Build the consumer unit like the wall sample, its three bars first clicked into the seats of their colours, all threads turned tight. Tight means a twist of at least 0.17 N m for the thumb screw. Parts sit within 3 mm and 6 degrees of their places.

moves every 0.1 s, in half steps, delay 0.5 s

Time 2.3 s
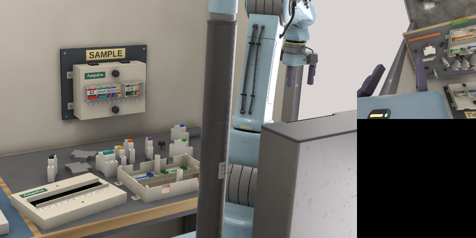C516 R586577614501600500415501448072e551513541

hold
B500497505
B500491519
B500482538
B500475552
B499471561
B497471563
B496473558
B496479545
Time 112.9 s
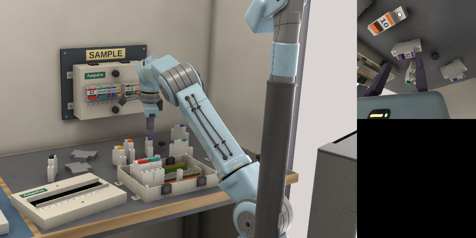C516 R480630664500600501484499599057e503572585

hold
R501500497
hold
hold
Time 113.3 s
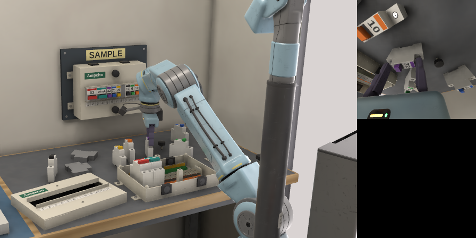C516 R480639664500600501484499599057e501574585

hold
R500500500500500500490
hold
hold
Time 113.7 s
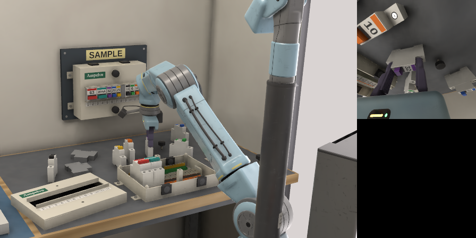C516 R481640663501600502484499599044e501573585

R500492500
R500482500
R500462493500496500500
R502444485500492500500
R504424472500488500500
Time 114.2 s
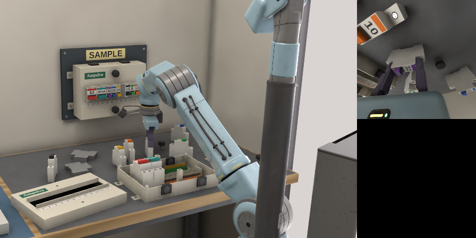C516 R481640663501600502484498599044e501573585

R506416464500488500500
R510416450500486500500
R511422437499486498500
R513438425499486498500
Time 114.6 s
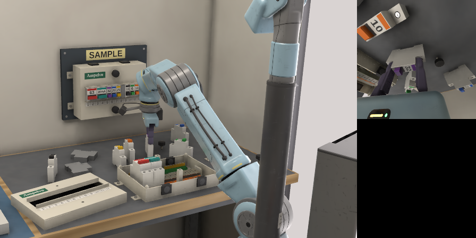C516 R481634662500600502482499598044e503570583

R514454415500486500500
R518470405498486501500
R519486400497486499500
R517504401499486498500
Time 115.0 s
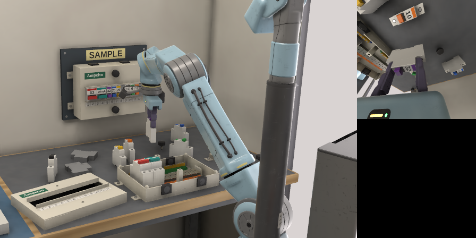C516 R482619655500600502473498596044e507563576

R517516404499486498500
R518536410499486498500
R515554423500486500500
R508568451500488500500
